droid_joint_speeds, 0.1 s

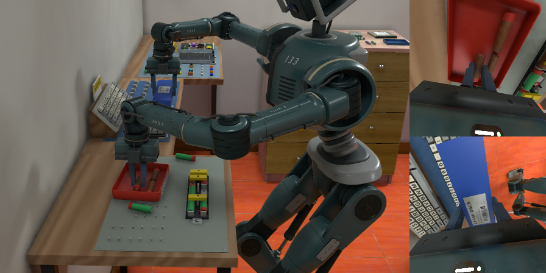R joints 100 70 -95 106 -85 93 -44, 428 -352 131, 0 0 -100, -98 18 0, 58. L joints 80 21 -85 73 80 -89 -54, 544 98 33, 0 2 -100, -96 27 0, 16. Torso joints 327. Base. Camera 581 1320 711, -16 -90 -41, -99 17 1

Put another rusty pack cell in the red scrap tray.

[0.00, 0.00, 0.00, 0.00, 0.00, 0.00, 0.00, 0.56, -0.06, 0.00, -0.01, -0.02, -0.04, 0.05, -0.01, 1.00, 0.000, 0.000, 0.000, 0.00]
